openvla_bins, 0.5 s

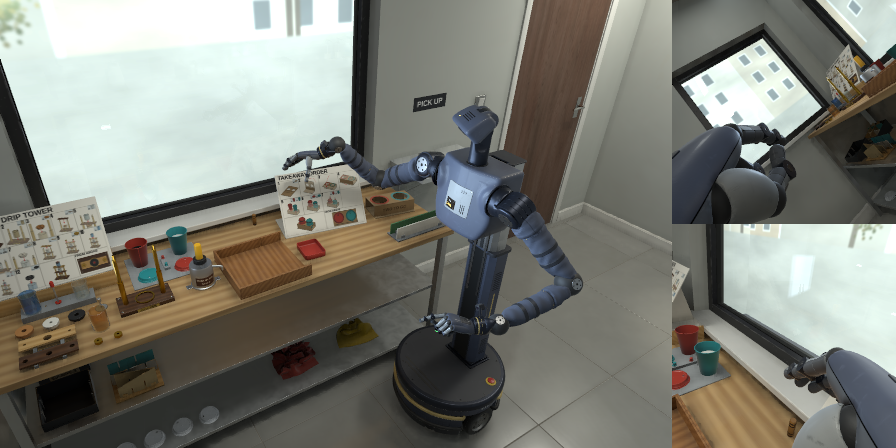R -178 -222 2092, -47 88 11, -84 -48 25, 96, tips 15 -12 123, 21 105 124, 4 106 126, -12 107 121, -28 104 103. L 339 382 1660, -76 59 29, 65 66 36, 0, tips 33 -78 94, 28 -110 121, 6 -40 64, -10 -37 59, -22 -38 54. Base. Camera 2041, 1 -86 -51

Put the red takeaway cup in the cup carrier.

128 128 128 128 128 128 255 128 128 128 128 128 128 128 128 128 128 128 128 128 128 128 128 128 128 128 128 128 0 128 128 128 128 128 128 128 128 128 128 128 128 128 128 128 205 128 131
